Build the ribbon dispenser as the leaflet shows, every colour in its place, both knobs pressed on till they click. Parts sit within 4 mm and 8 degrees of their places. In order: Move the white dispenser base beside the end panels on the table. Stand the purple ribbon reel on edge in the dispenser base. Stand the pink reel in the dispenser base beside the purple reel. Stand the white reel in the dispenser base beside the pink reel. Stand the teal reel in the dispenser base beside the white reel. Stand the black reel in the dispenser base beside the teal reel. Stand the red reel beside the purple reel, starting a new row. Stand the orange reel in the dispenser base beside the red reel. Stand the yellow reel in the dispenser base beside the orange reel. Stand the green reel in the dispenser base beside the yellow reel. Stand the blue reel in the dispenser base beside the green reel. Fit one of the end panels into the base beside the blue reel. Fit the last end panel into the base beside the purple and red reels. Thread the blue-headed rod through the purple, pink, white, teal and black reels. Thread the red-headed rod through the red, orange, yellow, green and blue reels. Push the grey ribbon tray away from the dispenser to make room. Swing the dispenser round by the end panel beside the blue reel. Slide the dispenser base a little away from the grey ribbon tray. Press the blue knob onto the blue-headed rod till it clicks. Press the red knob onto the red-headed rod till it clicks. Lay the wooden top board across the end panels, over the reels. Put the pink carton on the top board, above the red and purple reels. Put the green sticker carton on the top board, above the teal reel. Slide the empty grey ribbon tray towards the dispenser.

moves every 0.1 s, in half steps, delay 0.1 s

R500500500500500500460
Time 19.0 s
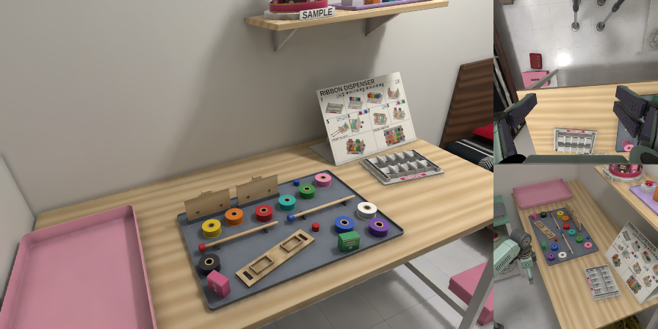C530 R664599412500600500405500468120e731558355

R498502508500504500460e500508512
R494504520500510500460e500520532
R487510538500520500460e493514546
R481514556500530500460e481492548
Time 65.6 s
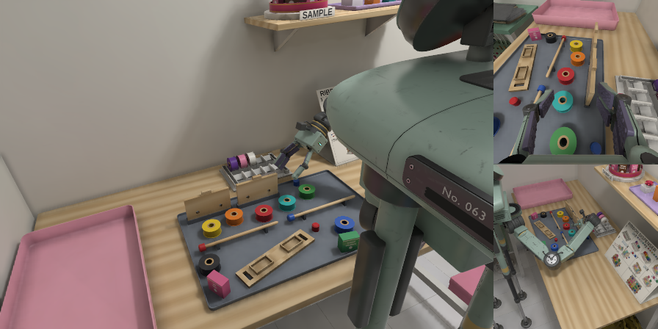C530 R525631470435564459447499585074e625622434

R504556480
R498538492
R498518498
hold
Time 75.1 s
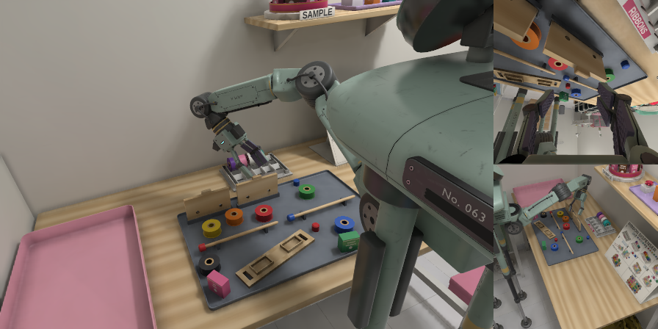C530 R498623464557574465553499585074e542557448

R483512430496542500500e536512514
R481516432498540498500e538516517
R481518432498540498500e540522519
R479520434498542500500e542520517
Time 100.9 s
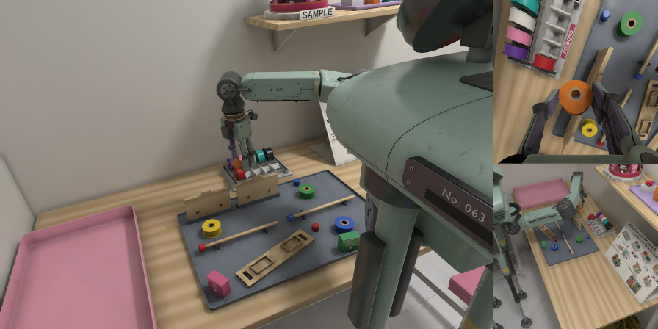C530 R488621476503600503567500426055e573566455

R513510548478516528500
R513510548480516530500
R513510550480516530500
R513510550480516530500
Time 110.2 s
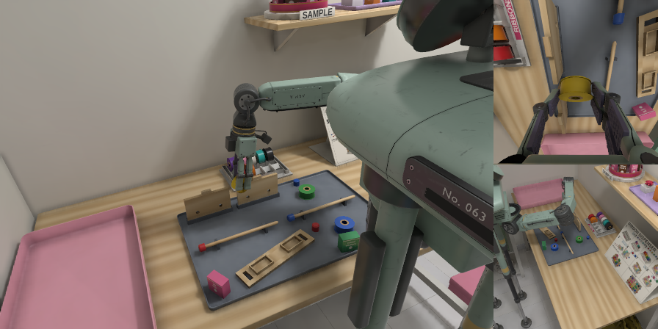C530 R487624454488599496535500406054e586566453

R529470566515498460500e442484503
R527480570515498460500e438492505
R523492572517498460500e436488501
R519504576517498460500
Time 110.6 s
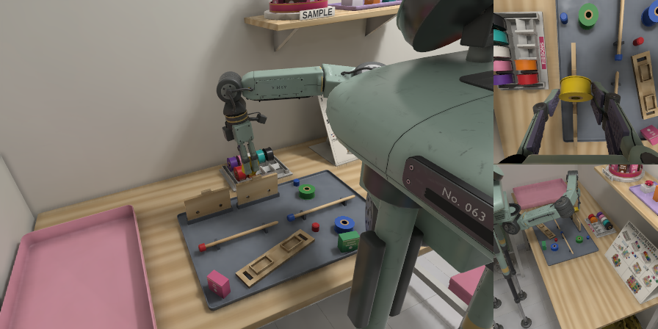C530 R493618468516599505537499407054e575561453

R517514580517498462500
R515524586517498462500
R511528590517498462500e420508497
R507530594517498462500
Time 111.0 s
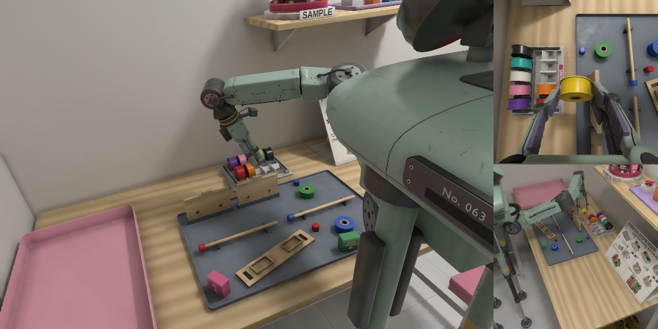C530 R496622484541590516537499407054e560560453

R505528596519498462500
R503534584516496466500
R501536566512496474500
R501532542508498484500
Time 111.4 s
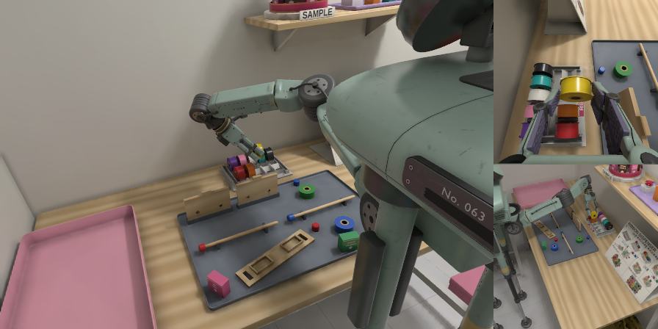C530 R497628502562575525538499408054e543566452

R502526518
R502516506
R500506502502498500500
hold
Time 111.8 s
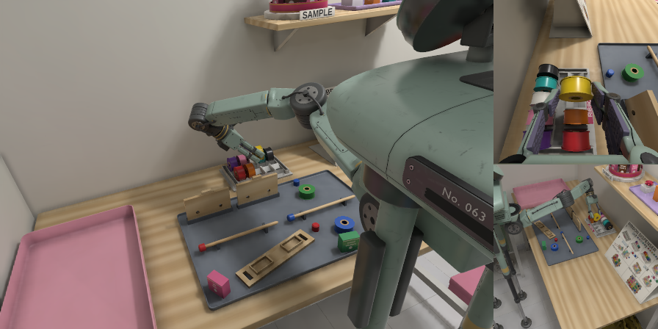C530 R497632506565571527539500408054e538571453

hold
hold
R500510500
R500524500
R500544498
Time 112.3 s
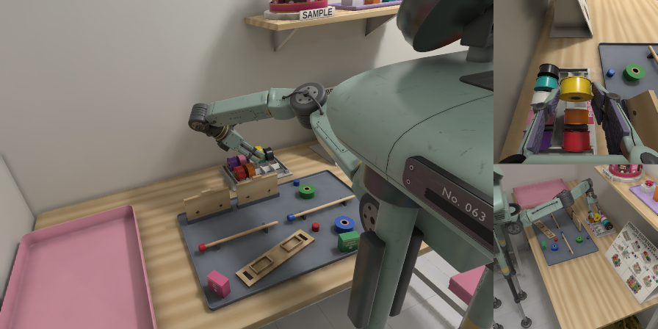C530 R497633506565571528539500408054e538571453

R498556498500498500500
R498554498
R500544500
R500532500500500502500
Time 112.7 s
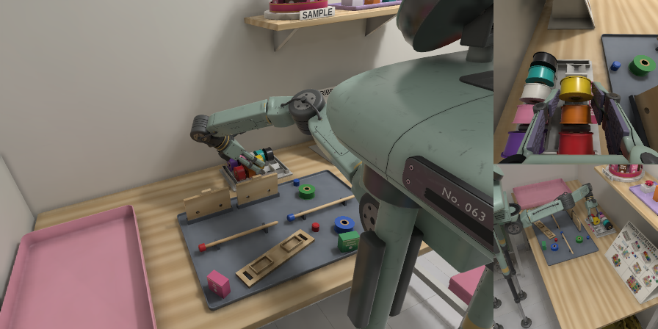C530 R497643506565571528540500408054e537576454

R500520502500500502510
R500508500500500500509
R500502500500500500500
hold
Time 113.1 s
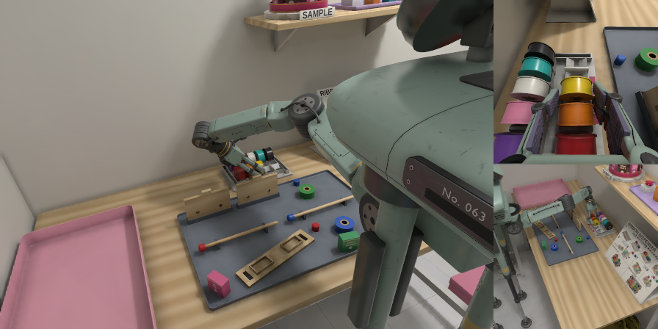C530 R497648506564571528540500408061e537579454

hold
hold
hold
R500488500
R502472500
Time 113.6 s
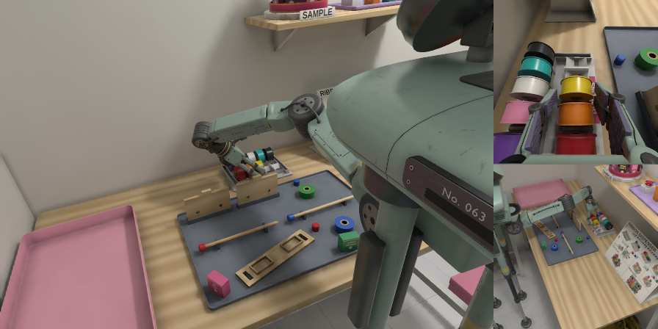C530 R497648506564571528540500408063e537579454

R506452496
R514438488500498500511
R530438472500496500500
R549446455500494500500
